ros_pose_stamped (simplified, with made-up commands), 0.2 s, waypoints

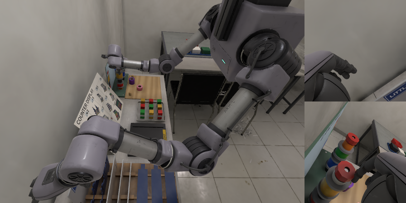R 563 -360 1034, -1 -2 -100, -23 -97 2, 33, tips 14 17 124, 24 86 126, 5 45 63, -12 42 56, -28 40 51. L 612 440 1144, 0 -2 -100, -100 1 0, 96, tips 15 12 123, 26 -105 124, 5 -106 125, -16 -106 122, -40 -102 103. Base. Camera 401 606 1633, -7 -73 -68, -100 3 7
right_pose: {position: {x: 0.5627, y: -0.3603, z: 1.0336}, orientation: {x: 0.993, y: -0.117, z: -0.005, w: 0.008}}
right_gripper: {position: 0.0329}
right_thumb: {thumb_x: 0.0141, thumb_y: 0.0173, thumb_z: 0.1241}
right_index: {index_x: 0.0240, index_y: 0.0857, index_z: 0.1257}
right_middle: {middle_x: 0.0050, middle_y: 0.0448, middle_z: 0.0630}
right_ring: {ring_x: -0.0117, ring_y: 0.0424, ring_z: 0.0562}
right_little: {little_x: -0.0276, little_y: 0.0397, little_z: 0.0510}
left_pose: {position: {x: 0.6119, y: 0.4403, z: 1.1441}, orientation: {x: 0.704, y: -0.710, z: 0.009, w: 0.008}}
left_gripper: {position: 0.0960}
left_thumb: {thumb_x: 0.0150, thumb_y: 0.0120, thumb_z: 0.1231}
left_index: {index_x: 0.0259, index_y: -0.1054, index_z: 0.1244}
left_middle: {middle_x: 0.0050, middle_y: -0.1062, middle_z: 0.1253}
left_ring: {ring_x: -0.0161, ring_y: -0.1063, ring_z: 0.1217}
left_little: {little_x: -0.0397, little_y: -0.1020, little_z: 0.1032}
base: {forward: 0.0000, left: 0.0000, turn_left: 0.000}

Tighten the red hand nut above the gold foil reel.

right_pose: {position: {x: 0.5914, y: -0.3541, z: 1.0356}, orientation: {x: 1.000, y: -0.017, z: 0.003, w: 0.004}}
right_gripper: {position: 0.0384}
right_thumb: {thumb_x: 0.0151, thumb_y: 0.0083, thumb_z: 0.1241}
right_index: {index_x: 0.0240, index_y: 0.0827, index_z: 0.1247}
right_middle: {middle_x: 0.0050, middle_y: 0.0438, middle_z: 0.0710}
right_ring: {ring_x: -0.0118, ring_y: 0.0417, ring_z: 0.0606}
right_little: {little_x: -0.0277, little_y: 0.0387, little_z: 0.0560}
left_pose: {position: {x: 0.6152, y: 0.4411, z: 1.1462}, orientation: {x: 0.704, y: -0.710, z: 0.010, w: 0.007}}
base: {forward: -0.0007, left: 0.0000, turn_left: -0.002}
